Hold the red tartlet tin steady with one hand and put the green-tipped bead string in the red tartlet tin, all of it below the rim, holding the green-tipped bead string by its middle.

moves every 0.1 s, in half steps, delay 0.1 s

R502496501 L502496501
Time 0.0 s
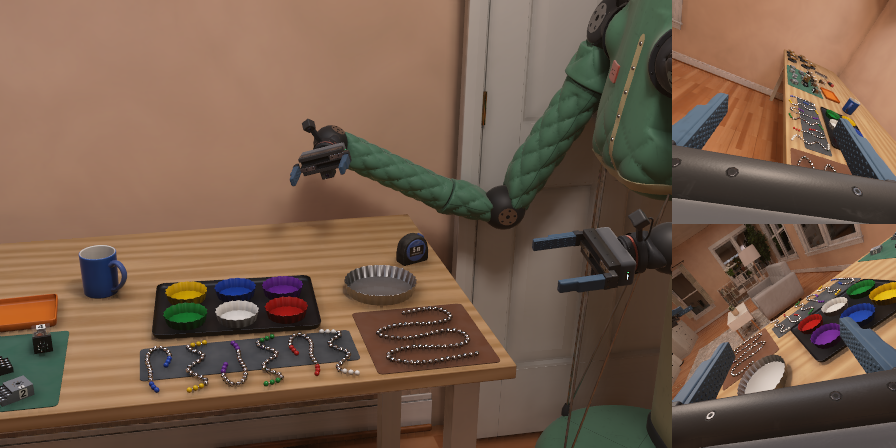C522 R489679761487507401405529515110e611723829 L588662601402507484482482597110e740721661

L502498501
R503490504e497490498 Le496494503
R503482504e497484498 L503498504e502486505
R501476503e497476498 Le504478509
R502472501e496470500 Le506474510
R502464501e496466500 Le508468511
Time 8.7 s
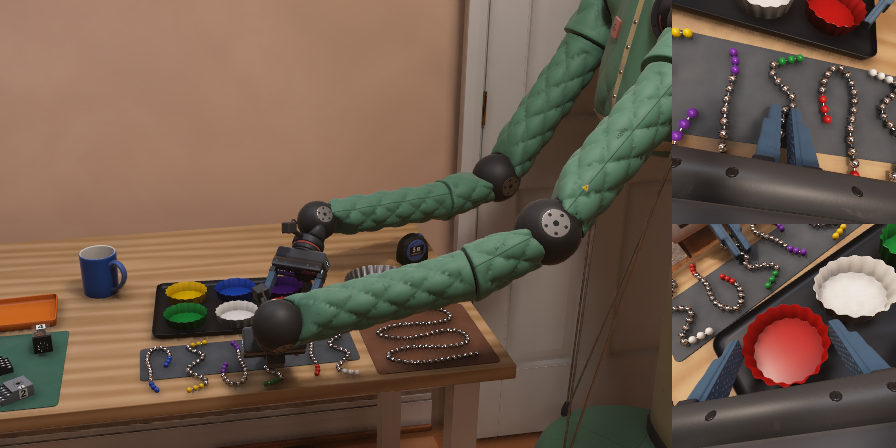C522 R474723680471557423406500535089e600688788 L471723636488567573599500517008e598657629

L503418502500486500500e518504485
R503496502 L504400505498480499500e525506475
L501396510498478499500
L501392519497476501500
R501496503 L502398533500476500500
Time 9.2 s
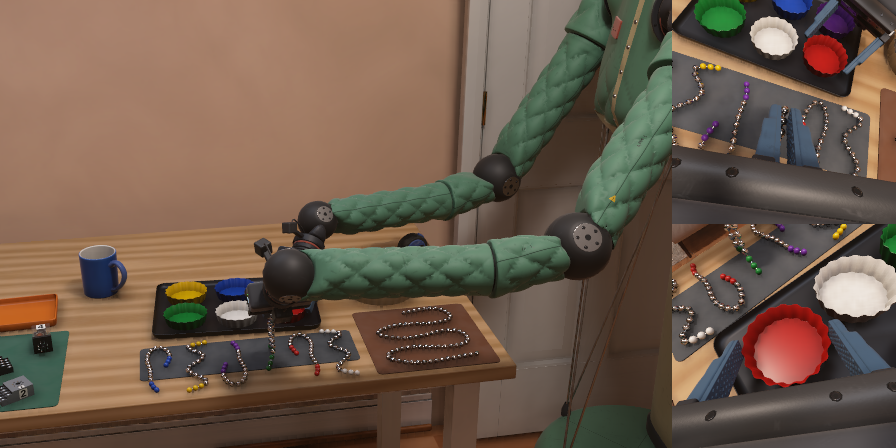C522 R475723680471557423406500535089e600688788 L471698638475569568594500534008e610660619

L504412555500474500500
L505430574498474499500e514518508
L508458592498476499500
L506478600500476500500
L507496602500476500500
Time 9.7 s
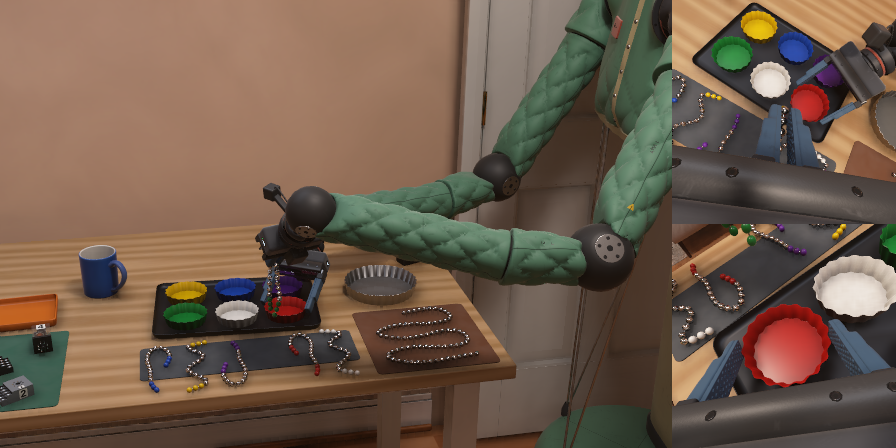C522 R474723680471557423406500535089e600687788 L471684657461570560584500555008e618665618

L507504602498476499500e502536538
L509510590498480499500e498534540
L506508575500484500500
L504508555500486500500
R502496501 L505506540500490500500
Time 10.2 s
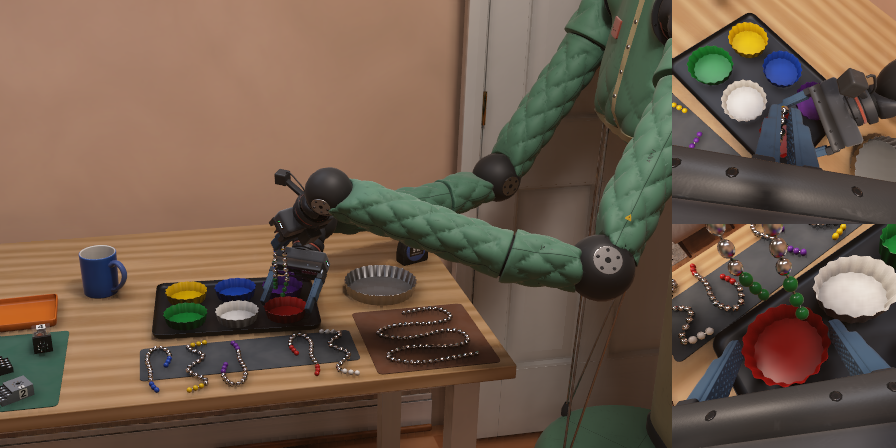C522 R474723680471557423406500535089e600687788 L472686678452571552573500568008e620672624

L504500521
hold
hold
hold
L502496501
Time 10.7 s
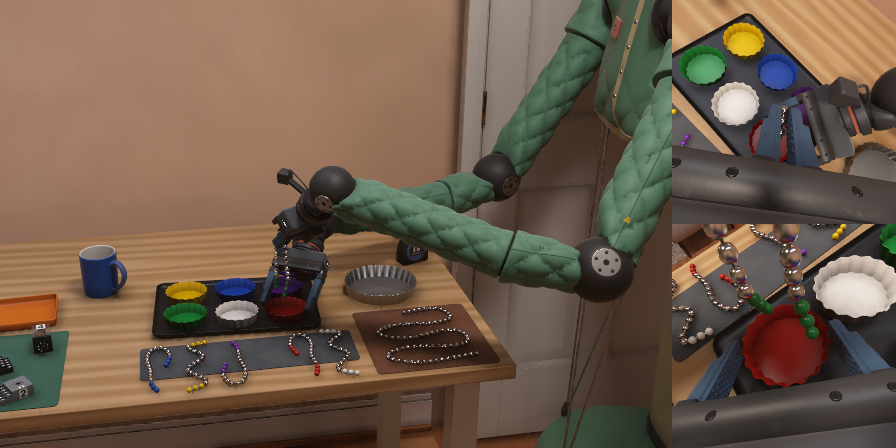C522 R474723680471557423406500535089e600687788 L472687681451571550571500570008e621674626

hold
hold
L501520498
L500544496498500499500
L501552494
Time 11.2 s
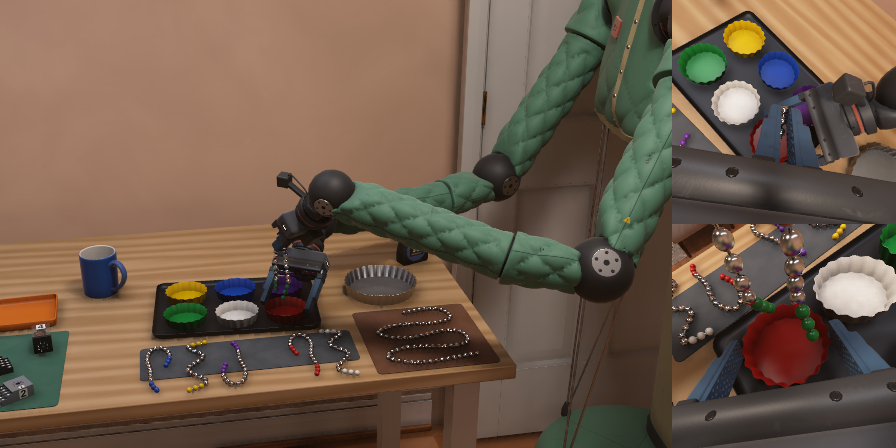C522 R474723680471557423406500535089e600687788 L472691681451571550571500570008e621674626

L505546496
L516530504e507516516
L526514515
L528508523
L522510526
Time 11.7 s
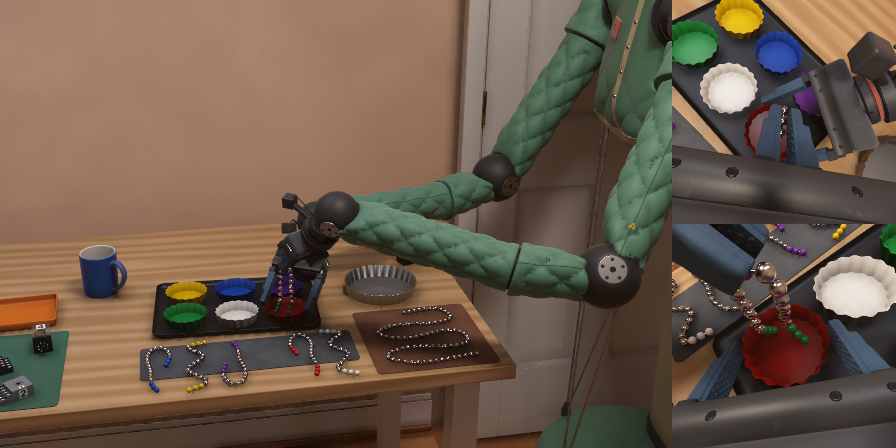C522 R474723680471557423406500535089e600687788 L476701682451571550571500570008e626678628

L510518526
L500524525
L488528518
L477530508
L474530497
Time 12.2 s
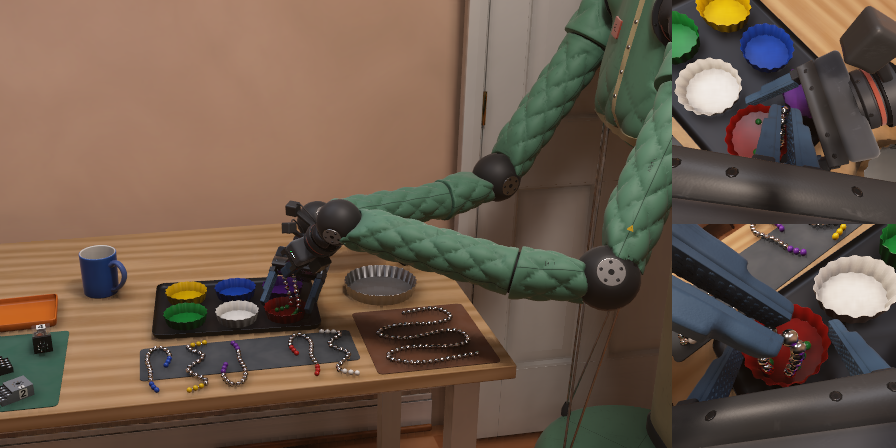C522 R474723680471557423406500535089e599687788 L474708687451571550571500570008e624680632

L476528489
L481528485
L486528481
L491530479
L498530478
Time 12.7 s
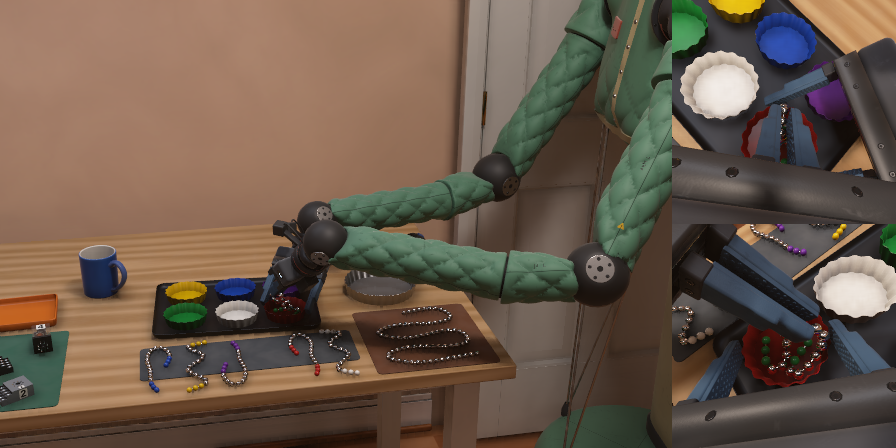C522 R474723680471557423406500535089e600687788 L469716683451571550571500570008e622680634

L505530478e497506514
L511524481
L509516491
L504502497
hold
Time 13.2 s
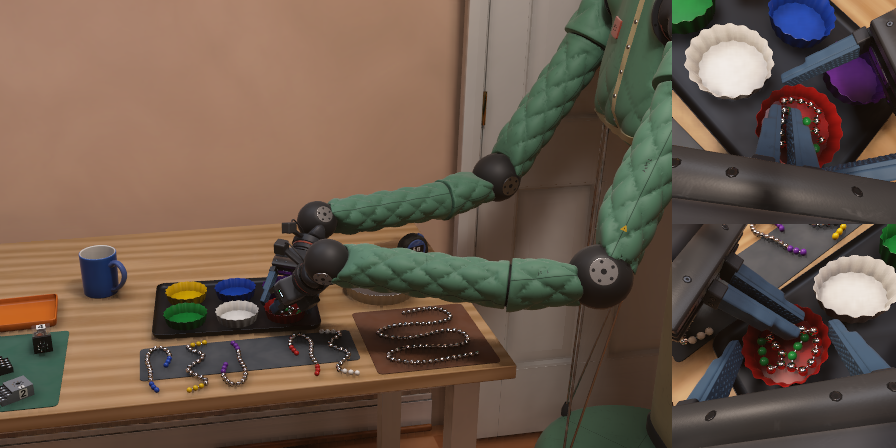C522 R474723680471557423406500535089e600687788 L470723678451571550571500570008e623681634

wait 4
L501496503
hold
hold
hold
L503496504500500500512
hold
hold
hold
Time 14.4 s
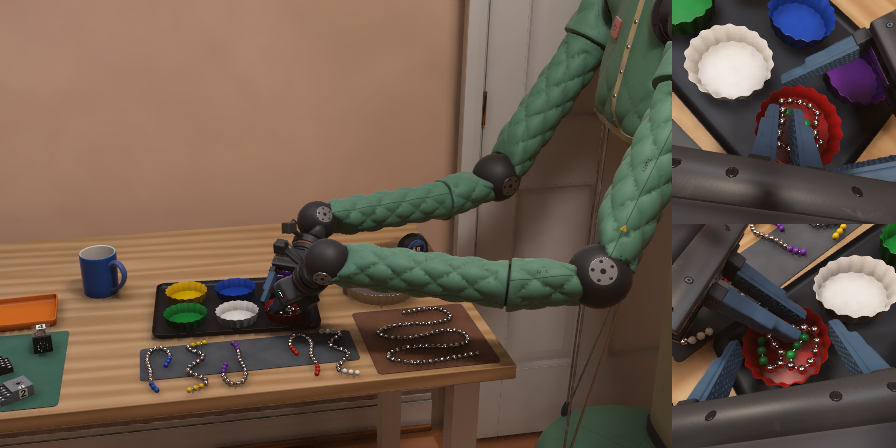C522 R474723680471557423406500535089e600687788 L470723679451571550571500570020e623681634

hold
hold
L503486499
L503470499501500503500
L508448493
L517426482503500504500
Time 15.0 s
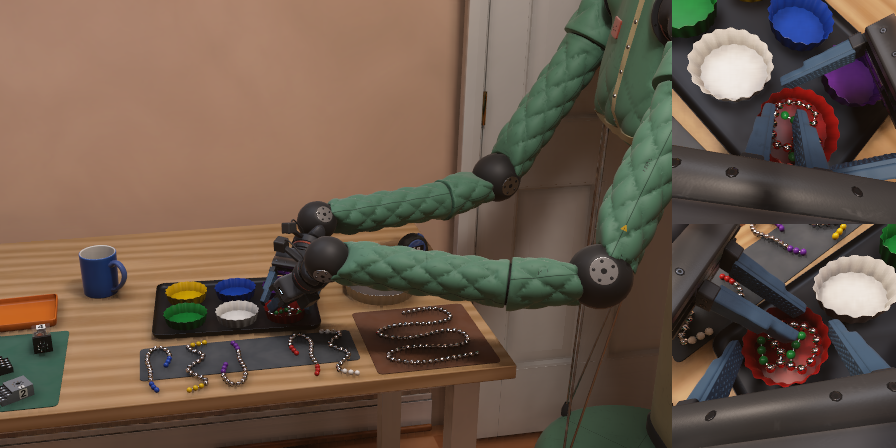C522 R474723680471557423406500535089e600687788 L470719678450571550571500570020e624680632

L525416468504500505500
Re482488499 L533420457504500505500e520486465
L537430454e523488467
L534448459503500502500
L523466472
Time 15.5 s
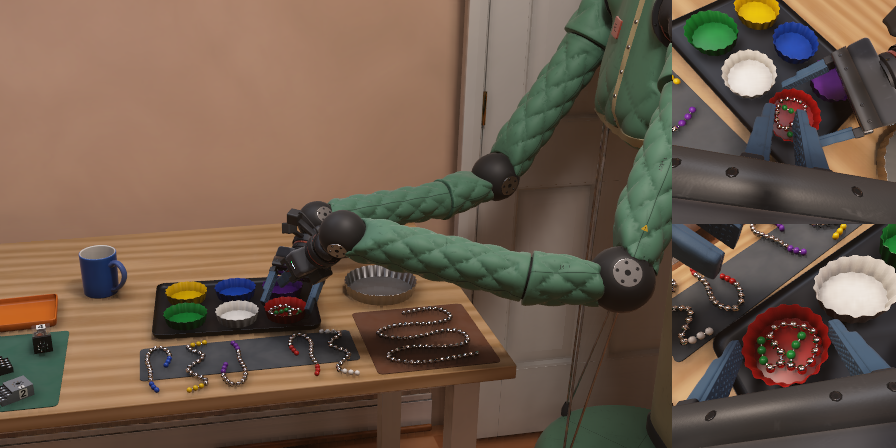C522 R474723680471557423406500535089e599687789 L478700668448568552571501570020e632677621

L511486488
hold
R503496504
L503496504
R503496502500500500515
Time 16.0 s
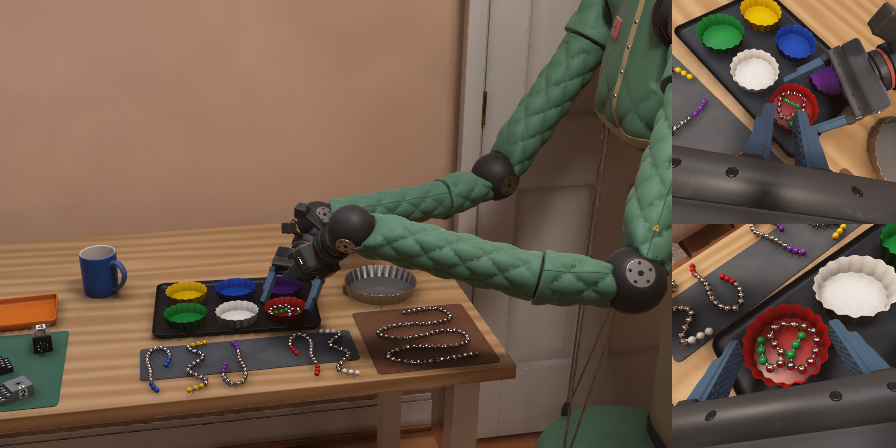C522 R474723680471557423406500535089e599687789 L480698665448567553571500570020e633676620

hold
L502496501
R501496503
R503484504
R503462506
